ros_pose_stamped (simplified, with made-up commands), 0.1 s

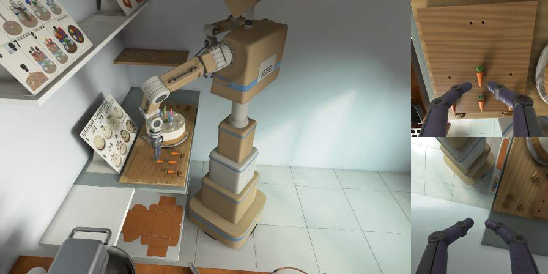R 359 -176 1110, 0 0 -100, 72 69 1, 19, tips 0 -18 146, 0 17 146. L 221 489 921, 0 0 -100, 54 -84 0, 26, tips 0 22 146, 0 -21 147. Base. Camera -593 1195 1893, 45 -64 -62, -80 -59 3
right_pose: {position: {x: 0.3591, y: -0.1759, z: 1.1104}, orientation: {x: 0.393, y: 0.920, z: 0.003, w: 0.001}}
right_gripper: {position: 0.0190}
right_thumb: {thumb_x: 0.0000, thumb_y: -0.0183, thumb_z: 0.1462}
right_index: {index_x: 0.0000, index_y: 0.0173, index_z: 0.1465}
left_pose: {position: {x: 0.2208, y: 0.4891, z: 0.9212}, orientation: {x: 0.960, y: 0.281, z: -0.001, w: 0.001}}
left_gripper: {position: 0.0265}
left_thumb: {thumb_x: 0.0000, thumb_y: 0.0220, thumb_z: 0.1465}
left_index: {index_x: 0.0000, index_y: -0.0210, index_z: 0.1471}
base: {forward: 0.0000, left: 0.0000, turn_left: 0.000}

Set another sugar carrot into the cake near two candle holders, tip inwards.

right_pose: {position: {x: 0.3586, y: -0.1758, z: 1.1106}, orientation: {x: 0.393, y: 0.920, z: 0.003, w: 0.001}}
right_gripper: {position: 0.0193}
right_thumb: {thumb_x: 0.0000, thumb_y: -0.0184, thumb_z: 0.1461}
right_index: {index_x: 0.0000, index_y: 0.0173, index_z: 0.1464}
left_pose: {position: {x: 0.2206, y: 0.4896, z: 0.9207}, orientation: {x: 0.960, y: 0.280, z: 0.000, w: 0.001}}
left_thumb: {thumb_x: 0.0000, thumb_y: 0.0221, thumb_z: 0.1465}
left_index: {index_x: 0.0000, index_y: -0.0211, index_z: 0.1471}
